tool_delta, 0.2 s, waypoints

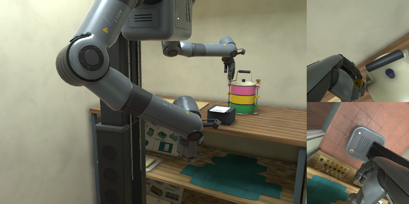R 156 358 879, 46 36 81, -38 91 -18, 35, tips 17 21 124, 26 72 125, 6 73 124, -15 73 121. L 462 197 1587, -2 100 -1, -38 -2 -92, 16, tips 17 -33 123, 25 -65 124, 6 -66 124, -13 -40 63. Base. Camera 1244, 0 21 98, 100 1 0

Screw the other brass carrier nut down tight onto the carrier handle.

R501500500500500500499t500501500i500500500m500499500r500500500 L498500501500501553485t503475490i499513496m500514494r500500497 B500500500
